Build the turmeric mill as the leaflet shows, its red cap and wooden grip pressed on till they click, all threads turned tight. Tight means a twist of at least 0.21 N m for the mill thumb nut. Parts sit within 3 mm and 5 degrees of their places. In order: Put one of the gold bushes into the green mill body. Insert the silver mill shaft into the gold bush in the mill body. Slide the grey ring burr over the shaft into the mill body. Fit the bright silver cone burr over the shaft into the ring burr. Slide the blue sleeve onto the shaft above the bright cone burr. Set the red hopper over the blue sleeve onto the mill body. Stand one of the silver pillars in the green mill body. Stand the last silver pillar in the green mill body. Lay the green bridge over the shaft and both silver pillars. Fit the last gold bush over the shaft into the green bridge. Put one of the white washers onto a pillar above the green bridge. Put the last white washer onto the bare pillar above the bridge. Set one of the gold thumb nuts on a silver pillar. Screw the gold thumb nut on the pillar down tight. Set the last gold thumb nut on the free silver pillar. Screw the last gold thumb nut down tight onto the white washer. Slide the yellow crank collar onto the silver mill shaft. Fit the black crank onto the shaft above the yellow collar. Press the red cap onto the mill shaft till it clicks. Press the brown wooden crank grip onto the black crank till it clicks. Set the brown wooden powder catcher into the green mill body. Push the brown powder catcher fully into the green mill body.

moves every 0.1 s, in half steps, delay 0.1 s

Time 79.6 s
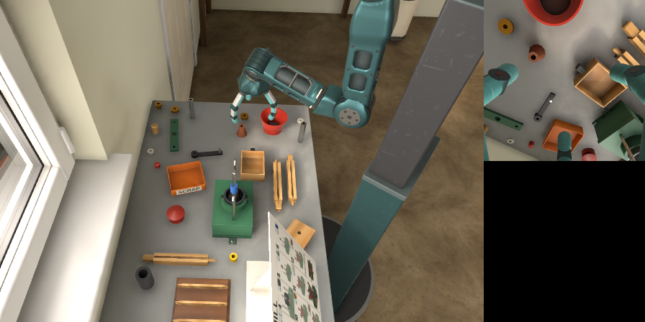C550 R512713482500600499509499400112t500436653i555532653m444532653e572663434

R549528556501540498500
R551526557501538498500
R554528556503538499500
R553532551503536499500
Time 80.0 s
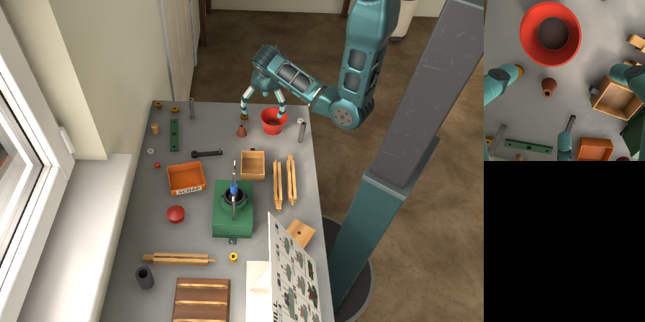C550 R523719494500600499481499402112t500436653i555532653m444532653e569664433

R548538544503532499500
R536540532500522500500
R521538516500512500500
R508530506
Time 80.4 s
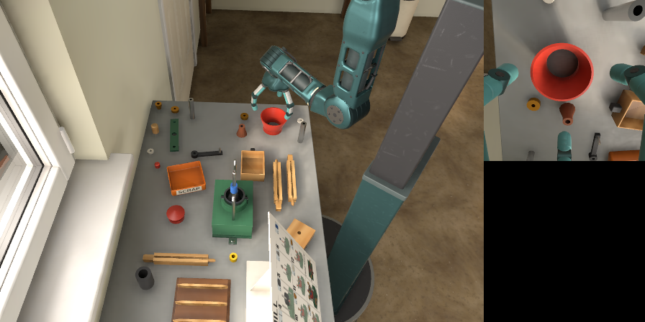C550 R531727501499600499465499406112t500436653i555532653m444532653e567664434

R502518501503502499500
hold
hold
R500500500
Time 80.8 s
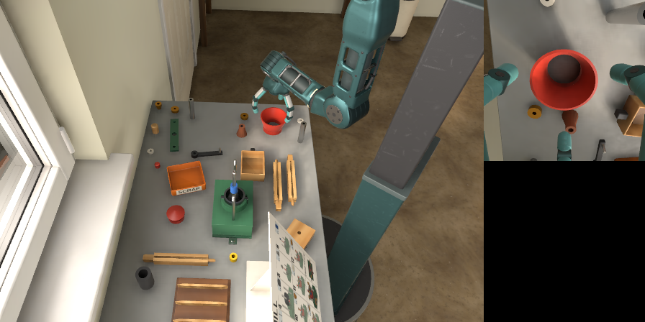C550 R531729501500600500464500407112t500436653i555532653m444532653e567664434

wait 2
R500518500
R502536501
R501542503498500499500
R501536503
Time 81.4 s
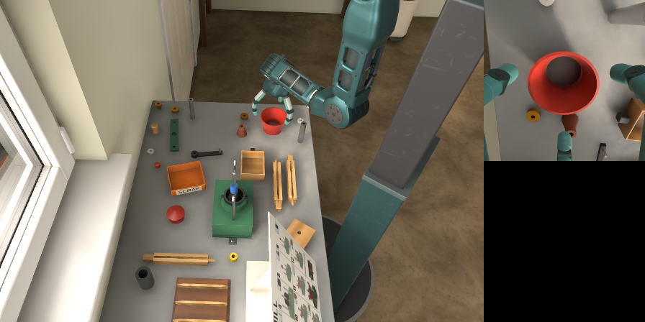C550 R531734501500600500464500407112t500436653i555532653m444532653e566664435

R500532500
R501526498
R500516500
hold
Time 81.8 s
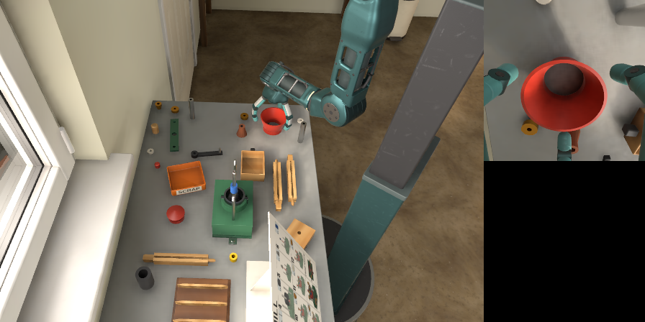C550 R531740501500600499464500407112t500436653i555532653m444532653e565664436

R500500500
hold
Rt500504500i499499500m502499500
Rt500506500i497498500m504498500
hold
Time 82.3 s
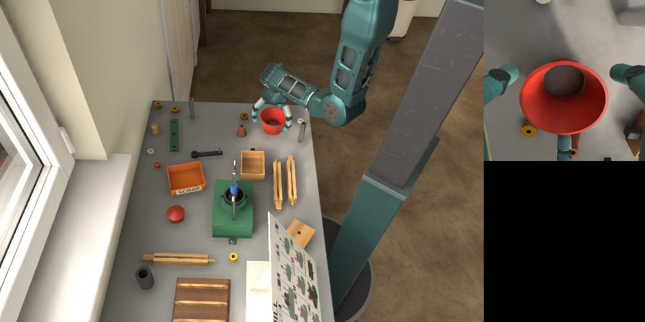C550 R531740501500600500464500407108t500439653i554531653m446531653e565664436

Ri497498500m504498500
Ri497498500m504498500
Ri497498500m504498500
Rt500502500i497498500m504498500
Rt500503500i496498500m504498500
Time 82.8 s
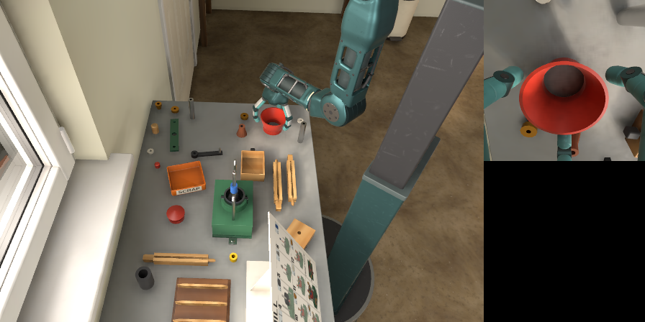C550 R531740501500600500464500407099t500441653i550529653m451528653e565664436

Rt500503500i496498500m504498500
Rt500503500i496498500m504498500
Ri496498500m504498500
Rt500503500i496498500m504498500
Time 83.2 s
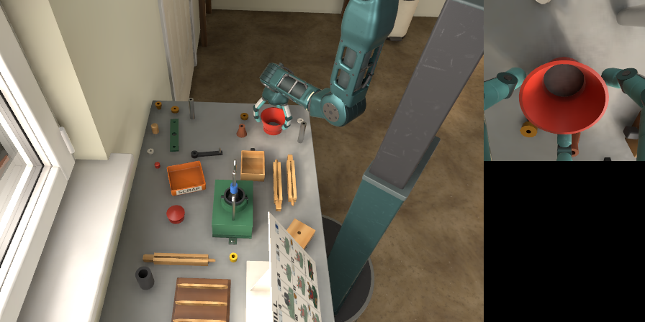C550 R531740501500600500464500407090t500445653i546526653m455526653e565664436

Rt500504500i500500499m500500499
Rt500501500i498499500m502499500
Rt500505499i492495499m508495499
Rt500509499i486492498m515492498
R500496500t500511499i484491498m516491498
R496476498i485492498
R492454494500496500500
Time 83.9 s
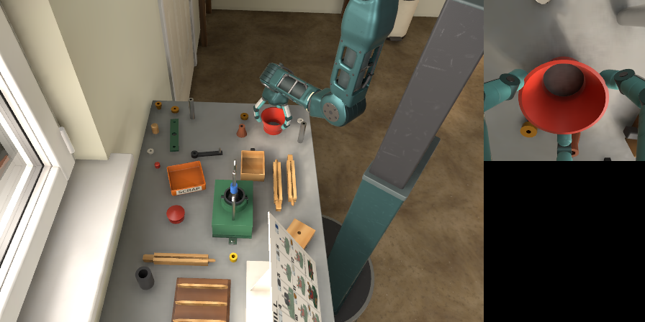C550 R531740501500600500464500407085t500448653i544525652m457525652e565664436

R476438480500486500500
R460434464500474500500
R446438451500466500500
R443446443500462500500
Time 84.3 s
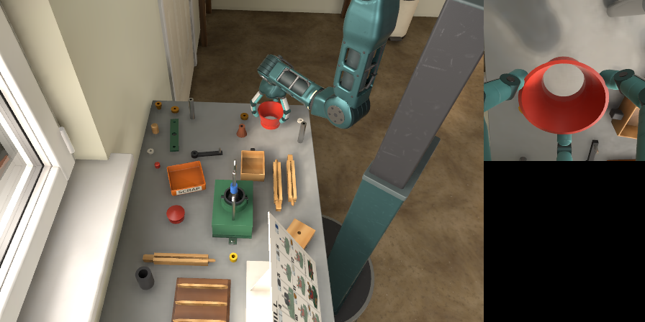C550 R525727496500600500476500403085t500448653i544525652m457525652e569664433

R444452441500462500500
R446456440497462501500
R449458439497462501500
R454458437497460501500
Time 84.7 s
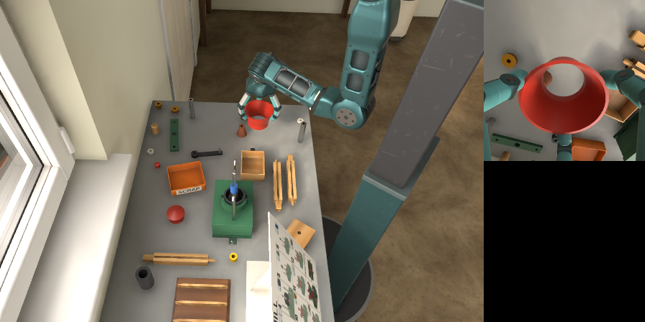C550 R514717484500600500503500400085t500448653i544525652m457525652e572663434

R457458436500460500500
R460458435500462500500
R463458432499462502500
R467458432497462501500
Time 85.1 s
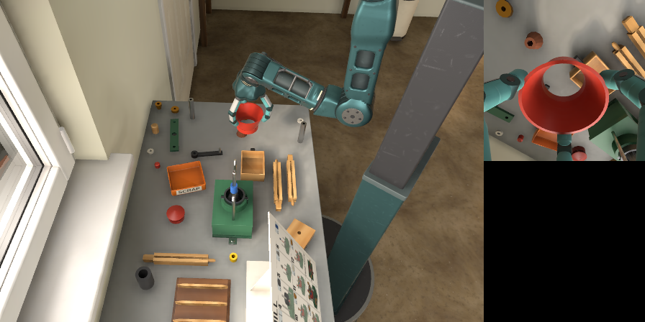C550 R505709470501600501530501405085t500448653i544525652m457525652e573663437

R470460431498460499500
R473460430498460499500
R478458428497462501500
R481458427497462501500
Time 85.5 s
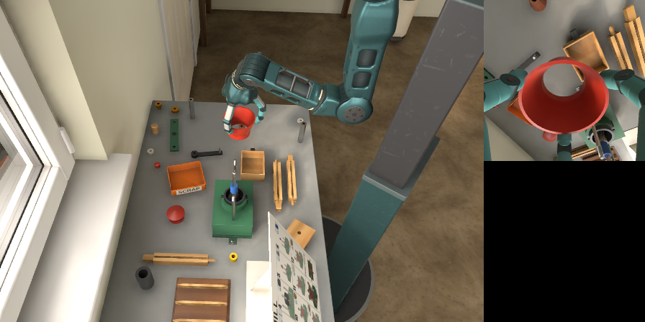C550 R499700456501600501556500417085t500448653i544525652m457525652e571664439

R483458426497462501500
R486458425498462499500
R491458423500462500500
R494458422500460500500
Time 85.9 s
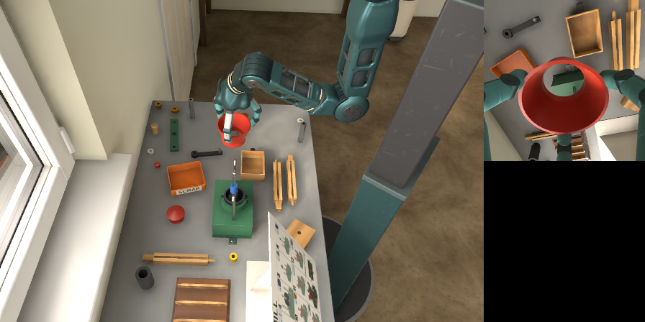C550 R496693443500600500574500432085t500448653i544525652m457525652e568664440

R498458422498460499500
R499456420498462499500
R505462418498462499500
R507470417498462499500
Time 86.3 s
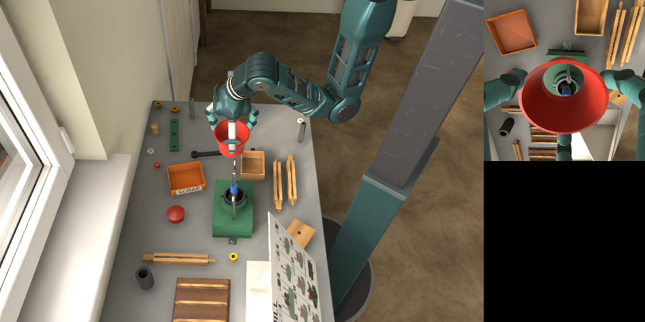C550 R496683424500600501591500459085t500448653i544525652m457525652e560664438

R510500425498464499500
R510532436498470499500
R509570462498482499500
R504594486
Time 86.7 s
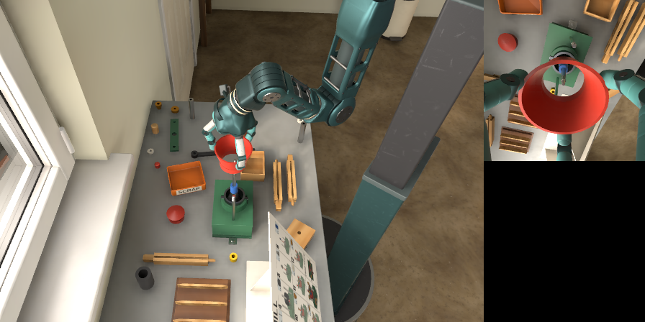C550 R498685410501600501598500481085t500448653i544525652m457525652e561664438

R502600501
R501590503i485493498
R501568503i485493498
R499546502i485493498
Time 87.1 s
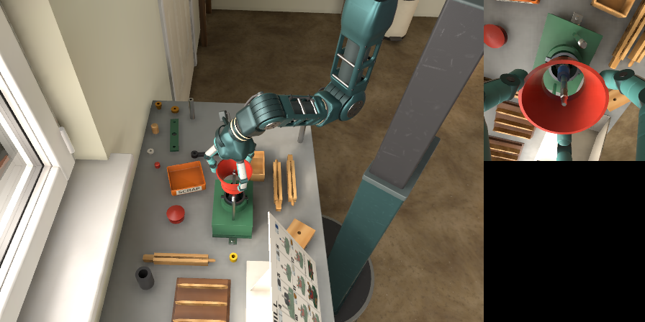C550 R498704409501600500598499482085t500448653i544525652m457525652e568664442

R500524500i485493498
R500510500i485493498
Ri485493498
Ri485493498
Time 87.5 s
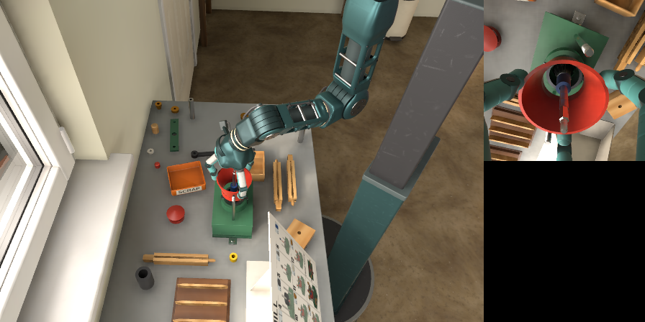C550 R498709409501600500598499482085t500448653i544525652m457525652e568664443

Ri485493498
Ri485493498
R500500500i485493498
R503508499i485493498
R503516497i485493498
R503518499i485493498
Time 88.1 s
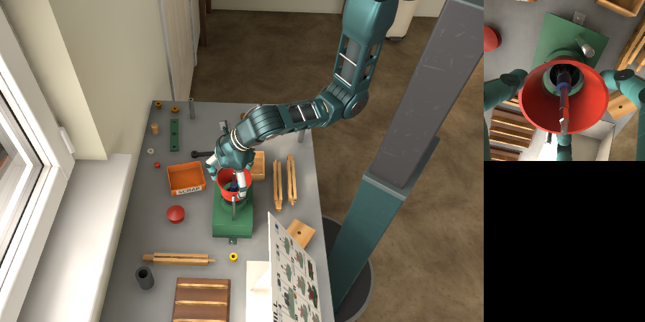C550 R498710409500600500598500482085t500448653i544525652m457525652e569664443

R502514501i485493498
R500508500i485493498
Ri485493498
Ri485494498m515492497
